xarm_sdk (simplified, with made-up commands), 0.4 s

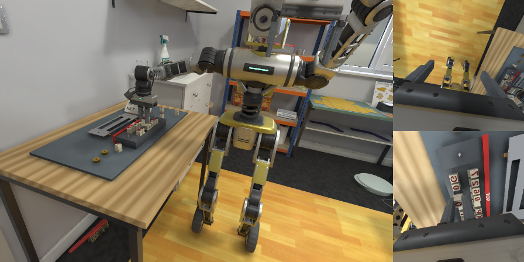R 235 -449 106, -1 0 -100, 0 -100 0, 17. L 458 83 464, 0 0 -100, 0 -100 0, 110. Base. Camera 1000 20 491, -87 -24 -43, -31 95 9
right.set_servo_cartesian([235.1, -449.5, 105.5, 179.8, 0.6, -0.1])
right.set_gripper_position(134)
left.set_servo_cartesian([457.7, 83.2, 463.8, 180.0, 0.0, 0.0])
left.set_gripper_position(850)
base.move(0.0, 0.0, 0.0)

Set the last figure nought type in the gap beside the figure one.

right.set_servo_cartesian([236.6, -449.6, 103.3, 179.8, 0.3, -0.1])
right.set_gripper_position(103)
base.move(0.2, 0.0, 0.0)
